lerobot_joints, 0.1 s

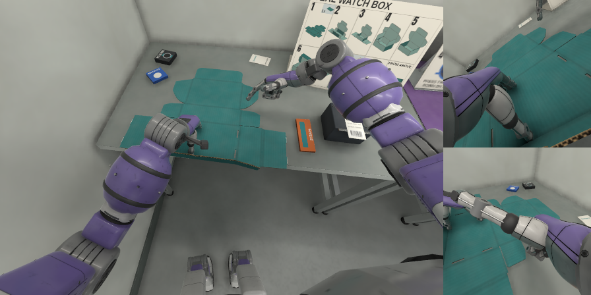R joints 51 38 -30 75 82 -75 -13, 501 -190 933, -35 35 -87, 82 56 -11, 41, tips 123 19 41, 29 110 121, 5 40 64, -10 37 59. L joints 24 14 -32 109 3 -75 23, 440 50 866, 2 -1 -100, -97 23 -2, 96, tips 15 8 124, 21 -104 125, 4 -107 125, -13 -107 121. Torso joints 511. Base. Head -6 60. Camera 103 -7 1389, 49 -5 -87, -10 -99 0
{"right_j1.pos": 51.4, "right_j2.pos": 37.6, "right_j3.pos": -30.1, "right_j4.pos": 74.9, "right_j5.pos": 81.6, "right_j6.pos": -74.7, "right_j7.pos": -12.7, "right_grip.pos": 43, "right_thumb_x.pos": 123.3, "right_thumb_y.pos": 18.8, "right_thumb_z.pos": 41.4, "right_index_x.pos": 28.8, "right_index_y.pos": 109.8, "right_index_z.pos": 121.4, "right_middle_x.pos": 5.2, "right_middle_y.pos": 39.7, "right_middle_z.pos": 64.1, "right_ring_x.pos": -9.7, "right_ring_y.pos": 37.3, "right_ring_z.pos": 59.1, "left_j1.pos": 24.4, "left_j2.pos": 13.6, "left_j3.pos": -31.9, "left_j4.pos": 109.1, "left_j5.pos": 3.5, "left_j6.pos": -74.7, "left_j7.pos": 22.9, "left_grip.pos": 100, "left_thumb_x.pos": 14.7, "left_thumb_y.pos": 8.0, "left_thumb_z.pos": 123.9, "left_index_x.pos": 20.5, "left_index_y.pos": -104.0, "left_index_z.pos": 124.8, "left_middle_x.pos": 3.9, "left_middle_y.pos": -107.1, "left_middle_z.pos": 125.4, "left_ring_x.pos": -12.5, "left_ring_y.pos": -107.0, "left_ring_z.pos": 121.4, "t1.pos": 510.6, "forward.pos": 0.0, "left.pos": 0.0, "turn_left.pos": 0.0, "pan.pos": -5.8, "tilt.pos": 60.2}

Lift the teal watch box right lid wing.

{"right_j1.pos": 51.5, "right_j2.pos": 37.7, "right_j3.pos": -30.1, "right_j4.pos": 75.0, "right_j5.pos": 81.6, "right_j6.pos": -74.7, "right_j7.pos": -12.7, "right_grip.pos": 43, "right_thumb_x.pos": 123.5, "right_thumb_y.pos": 18.9, "right_thumb_z.pos": 41.8, "right_index_x.pos": 28.8, "right_index_y.pos": 110.5, "right_index_z.pos": 121.0, "right_middle_x.pos": 5.2, "right_middle_y.pos": 39.7, "right_middle_z.pos": 64.0, "right_ring_x.pos": -9.7, "right_ring_y.pos": 37.3, "right_ring_z.pos": 59.0, "left_j1.pos": 23.2, "left_j2.pos": 14.0, "left_j3.pos": -31.8, "left_j4.pos": 110.4, "left_j5.pos": 3.3, "left_j6.pos": -74.9, "left_j7.pos": 23.3, "left_grip.pos": 100, "left_thumb_x.pos": 15.1, "left_thumb_y.pos": 12.3, "left_thumb_z.pos": 122.4, "left_index_x.pos": 20.6, "left_index_y.pos": -105.5, "left_index_z.pos": 124.6, "left_middle_x.pos": 4.0, "left_middle_y.pos": -105.9, "left_middle_z.pos": 125.0, "left_ring_x.pos": -12.3, "left_ring_y.pos": -107.3, "left_ring_z.pos": 121.2, "t1.pos": 510.4, "forward.pos": -0.1, "left.pos": 0.0, "turn_left.pos": 0.0, "pan.pos": -5.8, "tilt.pos": 60.2}
